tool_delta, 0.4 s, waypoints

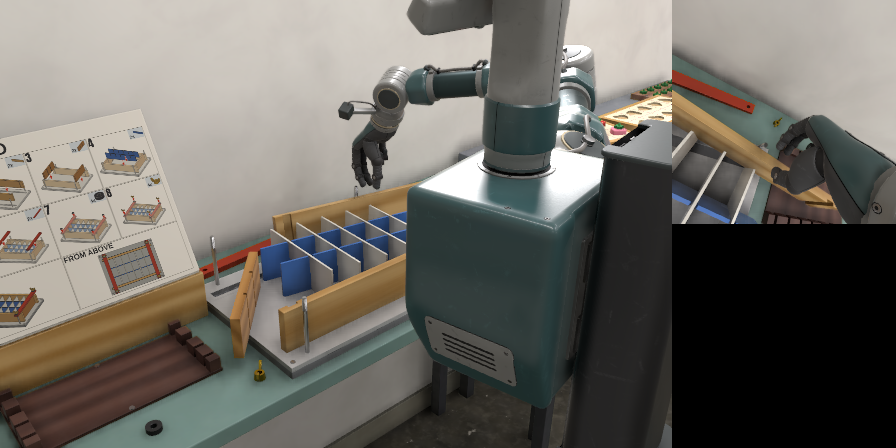R 58 550 1353, 8 98 -16, -47 18 87, 26, tips 15 26 124, 23 67 125, 6 67 125, -10 40 66, -22 39 60. Base. Camera 660, -1 43 90, 100 3 0

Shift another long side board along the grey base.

R500499537499501502501t500500500i499500500m500500500r500500501l500500501 B500500500
